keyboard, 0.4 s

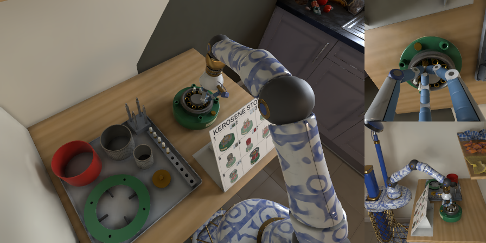R 139 651 537, 0 100 -1, -100 0 5, 6, tips 0 -11 145, 10 5 145, -10 5 145. Base. Camera 1636, 4 84 54, 100 -5 0

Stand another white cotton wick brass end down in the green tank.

> f10 x6
